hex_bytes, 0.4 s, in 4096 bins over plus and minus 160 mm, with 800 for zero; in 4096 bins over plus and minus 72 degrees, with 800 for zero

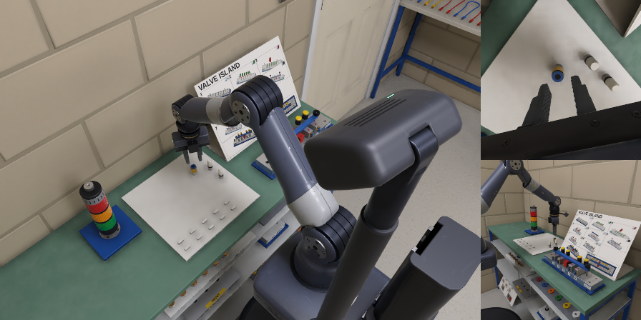R -156 1014 871, 1 100 1, 96 -1 29, 31. Base. Camera 1904, 0 76 65, 100 0 0

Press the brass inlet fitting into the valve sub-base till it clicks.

7FB7CF8B37F57FC803B6E800800800
